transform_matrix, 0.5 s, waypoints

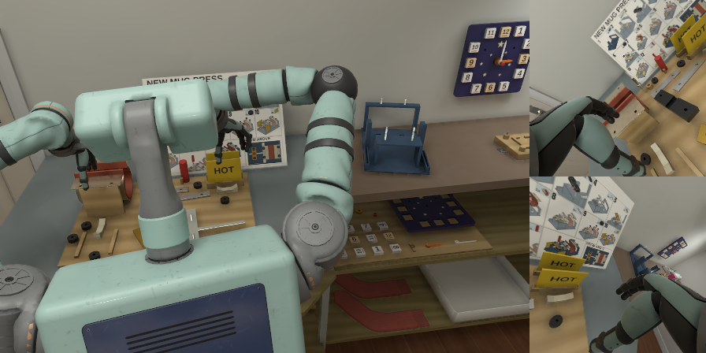R 542 -176 177, 0 0 -100, 50 -87 0, 73, tips 13 -3 105, 18 82 105, 3 82 105. L 552 165 176, 0 0 -100, -99 12 0, 72, tips 13 3 105, 18 -82 105, 4 -82 105. Base. Camera -351 -22 688, 81 -21 -54, -27 -96 -3
right matrix: 0.865 0.501 0.003 0.542 0.501 -0.865 0.001 -0.176 0.003 0.001 -1.000 0.177; gripper: 0.073; thumb: 0.013 -0.003 0.105; index: 0.018 0.082 0.105; middle: 0.003 0.082 0.105
left matrix: -0.116 -0.993 0.000 0.552 -0.993 0.116 0.005 0.165 -0.005 0.000 -1.000 0.176; gripper: 0.072; thumb: 0.013 0.003 0.105; index: 0.018 -0.082 0.105; middle: 0.004 -0.082 0.105
base: 0.000 0.000 0.000

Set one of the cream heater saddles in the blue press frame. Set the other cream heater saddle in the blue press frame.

right matrix: 0.866 0.501 0.004 0.541 0.501 -0.866 0.001 -0.177 0.004 0.002 -1.000 0.178; gripper: 0.072; thumb: 0.013 -0.003 0.104
left matrix: -0.116 -0.993 0.001 0.551 -0.993 0.116 0.005 0.163 -0.005 0.000 -1.000 0.177; thumb: 0.013 0.003 0.104
base: 0.001 0.002 0.012
